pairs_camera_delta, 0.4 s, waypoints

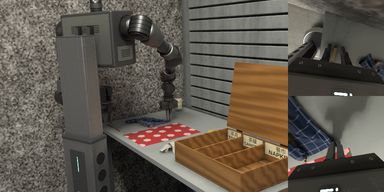R 166 147 2214, 5 96 26, 94 -13 31, 7. L -238 171 2220, 6 98 21, 85 -16 50, 28. Base. Camera 639, -6 -98 -21

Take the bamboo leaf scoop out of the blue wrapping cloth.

R: position x=+0 y=+0 z=+0 grip=+1 | L: position x=+45 y=-48 z=+0 rotation rx=+0.9 ry=+0.5 rz=+0.5 | base forward=+0 left=+0 turn_left=+0.0
